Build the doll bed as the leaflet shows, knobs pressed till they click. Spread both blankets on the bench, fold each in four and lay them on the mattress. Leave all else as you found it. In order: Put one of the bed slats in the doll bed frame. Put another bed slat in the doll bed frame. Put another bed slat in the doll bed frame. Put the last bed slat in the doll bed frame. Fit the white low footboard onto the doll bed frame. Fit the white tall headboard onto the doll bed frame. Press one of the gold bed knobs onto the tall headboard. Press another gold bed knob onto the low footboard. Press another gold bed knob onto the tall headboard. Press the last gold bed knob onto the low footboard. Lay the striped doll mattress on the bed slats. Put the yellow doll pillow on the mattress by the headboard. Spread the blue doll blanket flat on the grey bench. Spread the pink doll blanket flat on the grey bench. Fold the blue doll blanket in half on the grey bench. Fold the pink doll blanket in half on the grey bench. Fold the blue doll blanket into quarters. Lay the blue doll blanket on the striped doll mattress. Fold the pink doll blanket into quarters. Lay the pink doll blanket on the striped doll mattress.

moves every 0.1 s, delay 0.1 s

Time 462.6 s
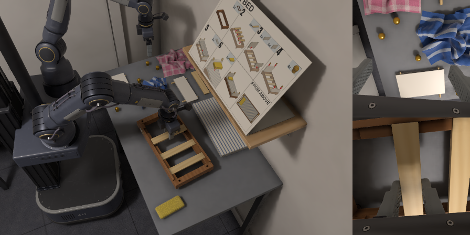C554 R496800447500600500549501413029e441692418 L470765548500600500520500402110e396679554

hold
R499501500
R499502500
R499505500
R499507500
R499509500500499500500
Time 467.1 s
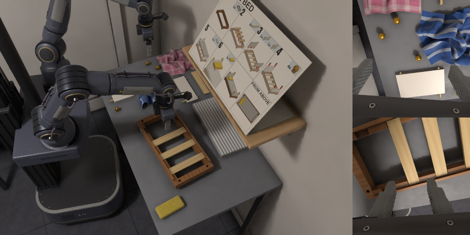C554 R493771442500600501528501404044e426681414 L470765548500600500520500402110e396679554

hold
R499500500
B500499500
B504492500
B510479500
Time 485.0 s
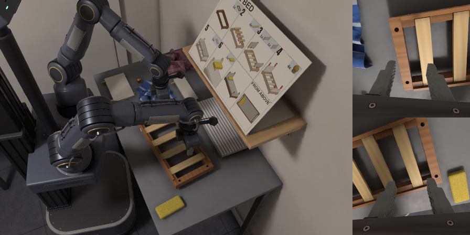C554 R514771413500600500528500404044e447681385 L488780475500600500525500403045e428680503

L510501526500517500504
L510501527500517500500
L511501527500517499503
L511501527500517499500
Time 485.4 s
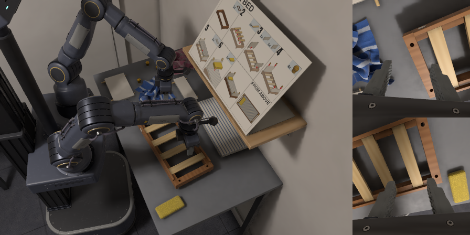C554 R514771413500600500528500404044e447681385 L493781486500600500501500400058e430682510

L510501527500517500503
L510502527500516500500
L511502527500517500504
L511501527501517500500
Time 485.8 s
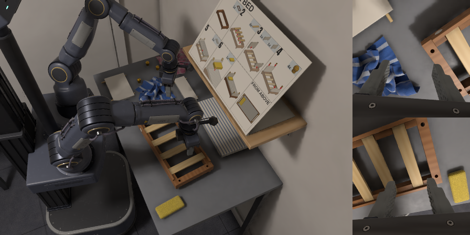C554 R514771413500600500528500404044e447681385 L498782498500600500474500404065e432685518

L510501526501517500503
L510502526500517500500
L511503526500517499500
L510505525500517499500
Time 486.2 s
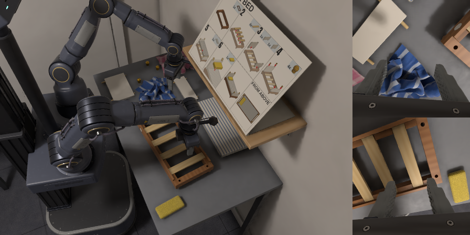C554 R514771413500600500528500404044e447681385 L502783508500600500454500411068e433687521

L509508523500517500504
L508511522500516500500
L508514520500517500500
L508514519500517499500
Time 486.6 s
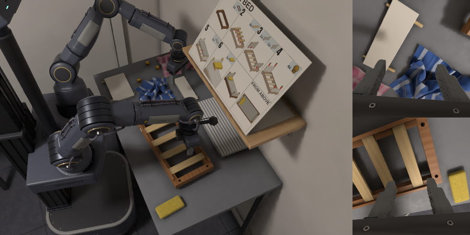C554 R514771413500600500528500404044e447681385 L506787518500600500432500427072e437693528

L508515519500517500500
L508514519500516500500
L508515519500516500504
L508514519500516499500
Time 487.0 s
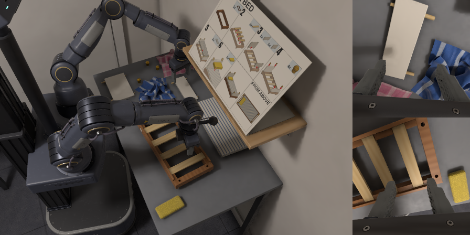C554 R514771413500600500528500404044e447681385 L509793525500600500418499443072e440697531

L506512516500514499500
L504508510500510500500
L502505506501505500500
hold
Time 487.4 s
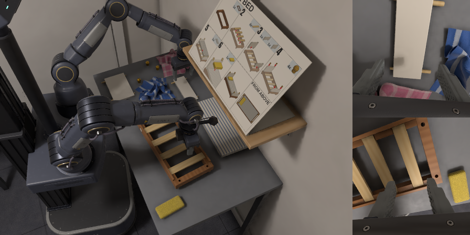C554 R514771413500600500528500404044e447681385 L512798531500600500409500458076e443703535

hold
L499499500500500500500
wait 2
L499506500
L499514500500500500497
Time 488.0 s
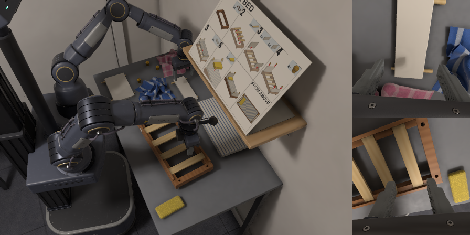C554 R514770413500600500528500404044e447681385 L512798531500600500409500458076e443703535

L499524500
L500529500
L499529500
L499525500500500499500
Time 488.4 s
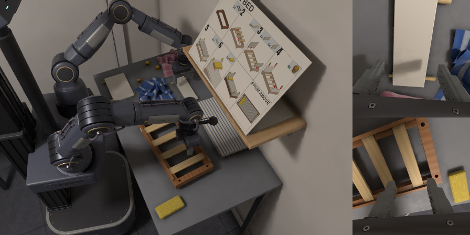C554 R514771413500600500528500404044e447681385 L512808531499600500409500458073e447708536

L499518499
L499510499
L499504500
hold
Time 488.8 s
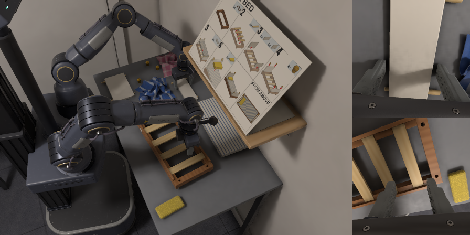C554 R514771413500600500528500404044e447681385 L512815531500600500409500458073e448711536

hold
hold
L499499499500500500492
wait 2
L500499500500500500492
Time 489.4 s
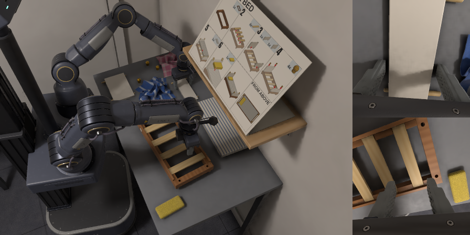C554 R514771413500600500528500404044e447681385 L512815531500600500409500458067e448711536

hold
L499499500500500500492
hold
L499499500500500500492
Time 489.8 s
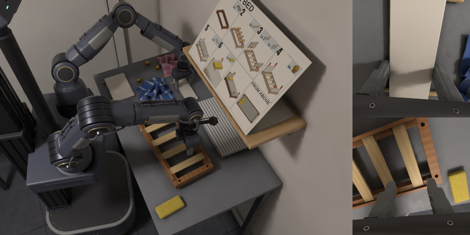C554 R514771413500600500528500404044e447681385 L512815531500600500409500458059e448711536

hold
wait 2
L499495500
L498488499
L497478498
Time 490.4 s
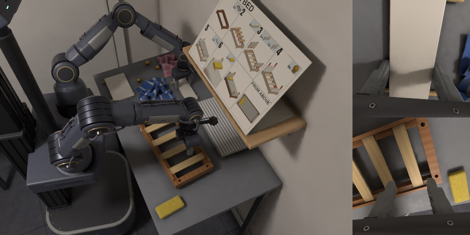C554 R514771413500600500528500404044e447681385 L512813531500600500409500458059e448710536

L496471497499501499500
L495467493498503496500
L495467488498505493500
L494468481497507490500
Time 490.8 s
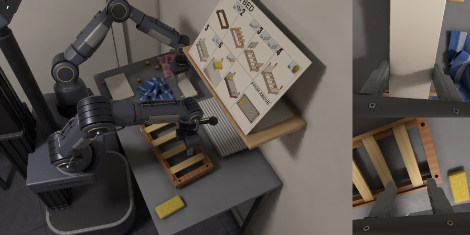C554 R514771413500600500528500404044e447681385 L511801529505600498408504462059e441702536

L494471477496509488500
L494477477495510486500
L495483479495510486500
L496489481495510486500
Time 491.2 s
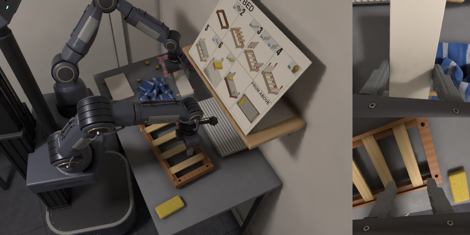C554 R514770413500600500528500404044e447681385 L509792519523597491406520474059e430693538

L497493482495510486500
L498494483495510486500
L498495483495510486500
L498495483494510485500
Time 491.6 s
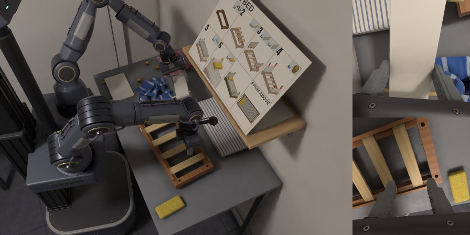C554 R514771413500600500528500404044e447681385 L508789512539590480408537485059e424691542

L497495483494510485500
L497494483495510486500
L497494483495510486500
L497495483495510486500
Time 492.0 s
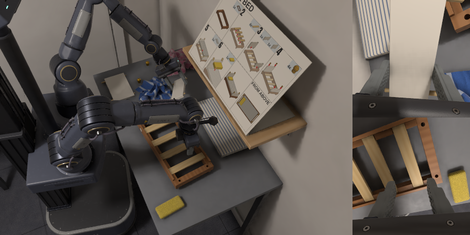C554 R514770413500600500528500404044e447681385 L508788506551580469415552494059e420692547

L496495483495510486500
L496494482495510486500
L496494482495511485500
L496494483495510486500
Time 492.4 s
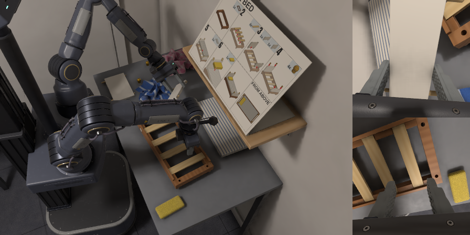C554 R514770413500600500528500404044e447681385 L506785498562564454429570502059e416702559

L495494483495510486500
L495493482495510486500
L495493482495510486500
L495493482495510485500
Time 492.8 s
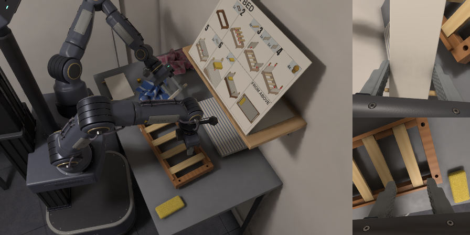C554 R514770413500600500528500404044e447681385 L505783491565548442445583506059e414718570

L495494483495510485500
L494494483495510486500
L494493482495511486500
L494493482495511486500
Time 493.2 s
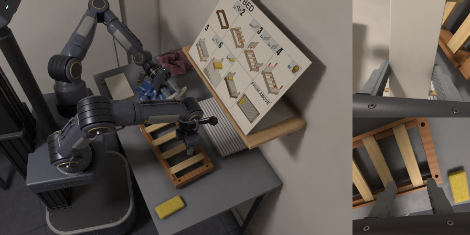C554 R514770413500600500528500404044e447681385 L503781484564531430464593507059e412742579

L494493483494510486500
L493493483494510486500
L493493483495510486500
L493494483495510486500
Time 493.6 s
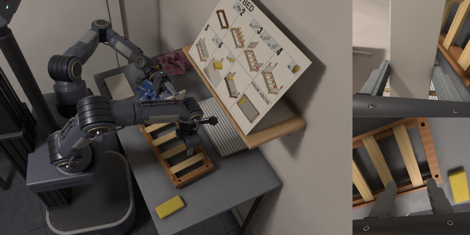C554 R514770413500600500528500404044e447681385 L501778478559515420481598505059e409767579

L493494485495509487500
L495495489496506490500
L496497492498504493500
L498498496499503497500
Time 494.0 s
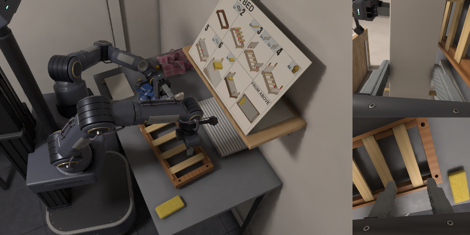C554 R514770413500600500528500404044e447681385 L499777473551501414499600500059e408794569

hold
L499499499
hold
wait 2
R497498505500499500500
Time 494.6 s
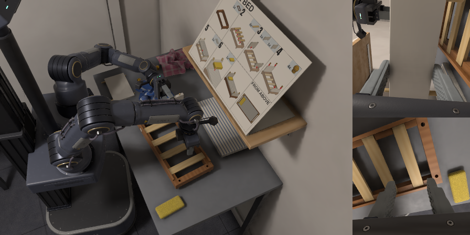C554 R514771413500600500528500404044e447681385 L499777472549500413500600500059e409795569

R494496513500498500500
R490492525500497500500
R487490534500496500500
R484488541500494500500
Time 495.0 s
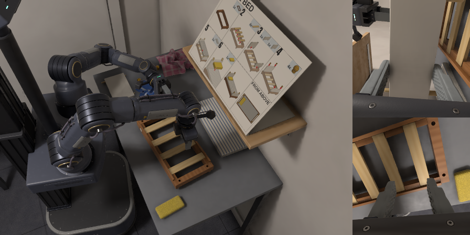C554 R512769420500600500531500405044e447681387 L499777472549500413500600500059e409795569

R483488544500493500500
R483487543500494500500
R484488543500494500500
R484488543500494500500
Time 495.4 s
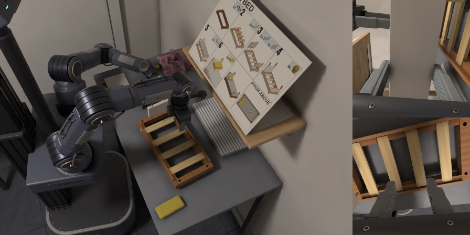C554 R504763440500600500541500409044e446679394 L499777472549500413500600500059e409795569

R484488543500494500500
R483491542501495500500
R483495541501495500494
R483502539500496500500
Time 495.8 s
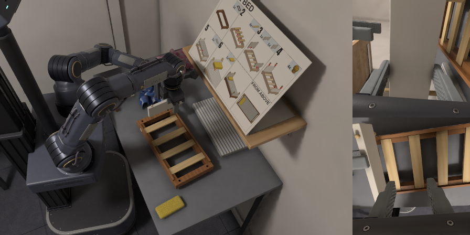C554 R499760455500600500547500412044e447679399 L499777472549500413500600500059e409795569

R484508535
R488511526
R493509515
R496504506
